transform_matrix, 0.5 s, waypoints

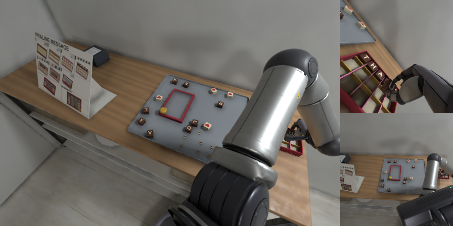R -17 -645 868, 8 -20 -98, 34 -91 22, 14, tips 12 20 105, 12 57 106, 5 36 57, -8 34 51. Base. Head -46 52. Camera 102 -57 1426, 43 -44 -78, -72 -70 0
matrix: 0.937 0.339 0.078 -0.017 0.348 -0.915 -0.204 -0.645 0.002 0.218 -0.976 0.868; gripper: 0.014; thumb: 0.012 0.020 0.105; index: 0.012 0.057 0.106; middle: 0.005 0.036 0.057; ring: -0.008 0.034 0.051
base: 0.000 0.000 0.000
head: -0.801 0.900

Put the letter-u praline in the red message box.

matrix: 0.940 0.333 0.078 -0.022 0.342 -0.915 -0.212 -0.642 0.001 0.226 -0.974 0.862; gripper: 0.000; thumb: 0.013 0.027 0.104; index: 0.013 0.051 0.105; middle: 0.005 0.036 0.058
